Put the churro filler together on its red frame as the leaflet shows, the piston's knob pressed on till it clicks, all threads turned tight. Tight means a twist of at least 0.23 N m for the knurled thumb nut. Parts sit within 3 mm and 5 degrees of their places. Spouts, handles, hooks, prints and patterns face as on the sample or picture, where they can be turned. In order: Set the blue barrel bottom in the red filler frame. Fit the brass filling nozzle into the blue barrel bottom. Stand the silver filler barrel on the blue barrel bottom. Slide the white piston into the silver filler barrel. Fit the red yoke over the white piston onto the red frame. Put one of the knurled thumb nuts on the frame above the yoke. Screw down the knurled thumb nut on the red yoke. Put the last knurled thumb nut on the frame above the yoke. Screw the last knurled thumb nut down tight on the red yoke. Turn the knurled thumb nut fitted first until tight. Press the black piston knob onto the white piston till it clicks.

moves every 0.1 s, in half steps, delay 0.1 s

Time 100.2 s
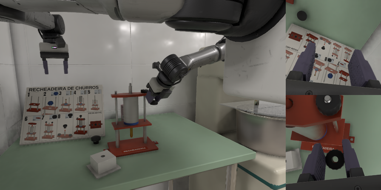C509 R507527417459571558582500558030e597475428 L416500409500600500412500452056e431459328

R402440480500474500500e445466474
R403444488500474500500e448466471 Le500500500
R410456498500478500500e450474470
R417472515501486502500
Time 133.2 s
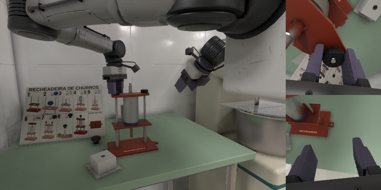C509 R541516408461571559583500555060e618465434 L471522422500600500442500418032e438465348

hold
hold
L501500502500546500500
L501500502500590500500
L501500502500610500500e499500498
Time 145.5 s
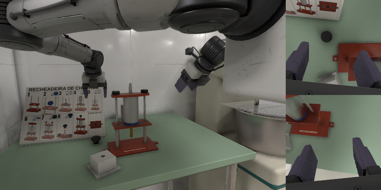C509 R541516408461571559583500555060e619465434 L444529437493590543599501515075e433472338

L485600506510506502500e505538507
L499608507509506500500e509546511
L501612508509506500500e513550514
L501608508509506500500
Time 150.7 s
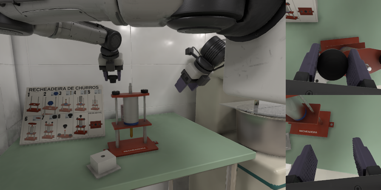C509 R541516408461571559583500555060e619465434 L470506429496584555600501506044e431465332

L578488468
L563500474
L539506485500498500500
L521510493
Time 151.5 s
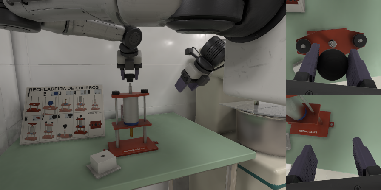C509 R541516408461571559583500555060e619466434 L487505422496584555600501507044e433463337

L499496522
L499496533
L497500538
L499508527
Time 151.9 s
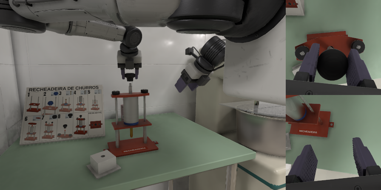C509 R541516408461571559583500555060e619466434 L487505427496584555600501507044e434462340

L499516512
L501518502
L500514500
L500506500
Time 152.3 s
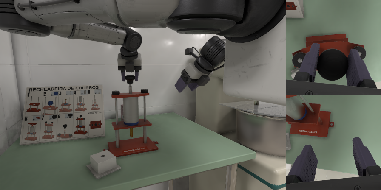C509 R541516408461571559583500555060e619466434 L487508430496584555600501507044e435464342

hold
hold
L500504500
L500508500
L500512500
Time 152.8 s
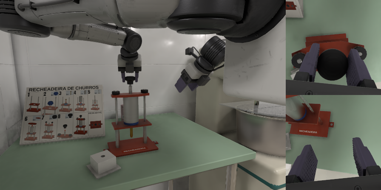C509 R541516408461571559583500555060e619466434 L486508430496584555600501507044e435464342

L500514500
L500518500
L499522498
L499530498
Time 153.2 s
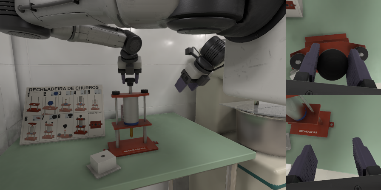C509 R541516408461571559583500555060e619465434 L487510430496583555600500507044e435465342

L499536498
L497540499497500499500
L497542499
L499544498
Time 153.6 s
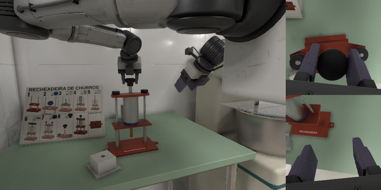C509 R541516408461570559583500555060e619466434 L486510430497583556600500506045e435466342

hold
L500540496
L500534496
L498522496
L499512498
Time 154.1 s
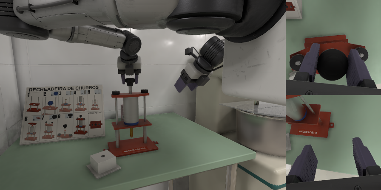C509 R541516408461570559583500555060e619466434 L486510430497582556600500506044e435466342

L499506498
L499502498
L500500500
L500500500
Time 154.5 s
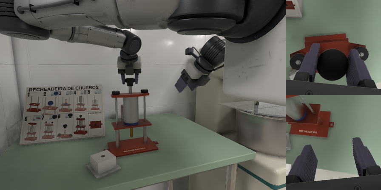C509 R541516408461571559583500555060e619466434 L486510430497583555600500506044e435466342

hold
hold
L500500500500500500511
hold
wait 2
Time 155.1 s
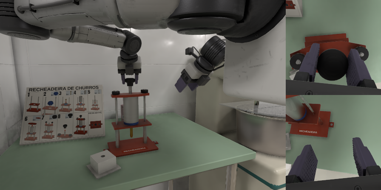C509 R541516408461571559583500555060e619465434 L486510430497583555600500507046e435465342

hold
hold
L500496496500500500534
L500490491503500501500
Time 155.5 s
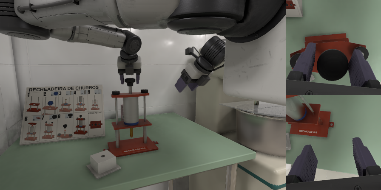C509 R541516408461571559583500555060e619466434 L486510430497584555600500507060e435465342

L502478479509500500500
L502462464513500501500
L502448451518500501500
L503436442521500502500
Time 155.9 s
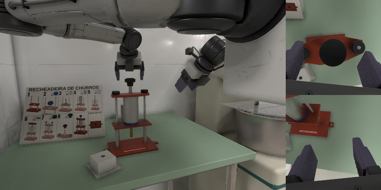C509 R541516408461571559583500555060e619466434 L487504424496579561600500507089e433464338

L505434441521500502500e481484436
L504440446521500502500e485484441
L501454458516500502500
L501472473509500500500
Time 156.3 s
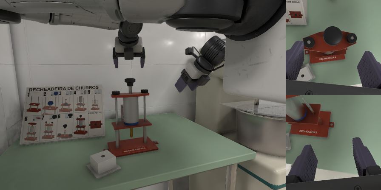C509 R541516408461571559583500555060e619465434 L487491412495569572600500506089e430461325

L502484486504500500500
L502494495
L499498498
hold
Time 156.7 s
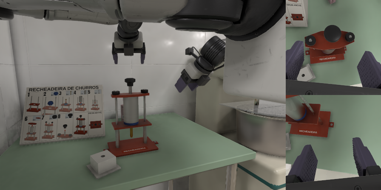C509 R541516408461571559583500555060e619465434 L488488410495567574600500507089e429461321

hold
hold
hold
hold
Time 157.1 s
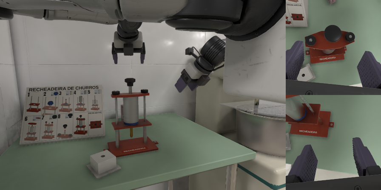C509 R541516408461571559583500555060e619465434 L488488410495567574600500507089e429461321

hold
hold
hold
hold
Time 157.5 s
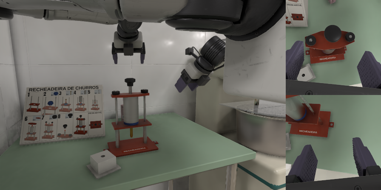C509 R541516408461571559583500555060e619465434 L488488410495567574600500507089e429461321

done
